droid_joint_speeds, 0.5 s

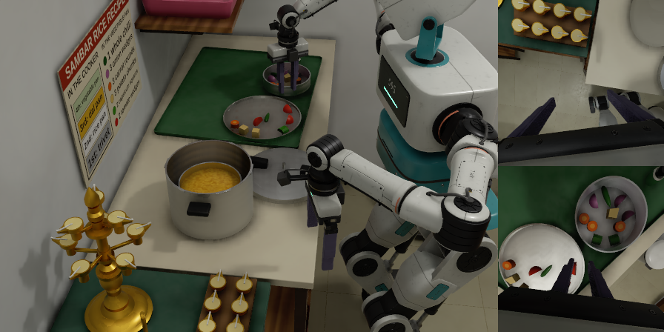R joints 22 112 -47 109 -77 63 80, 293 -540 73, 0 0 -100, -97 -23 0, 35. L joints 106 63 -99 119 -81 91 -125, 389 275 158, 0 0 -100, 0 -100 0, 128. Torso joints 302. Base. Camera 684 1256 1190, -11 -78 -62, -99 16 -3

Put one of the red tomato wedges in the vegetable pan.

[-0.09, -0.16, 0.14, 0.16, -0.22, 0.02, 0.20, 0.73, 0.00, 0.00, 0.00, 0.00, 0.00, 0.00, 0.00, 0.00, 0.000, 0.000, 0.000, 0.000]
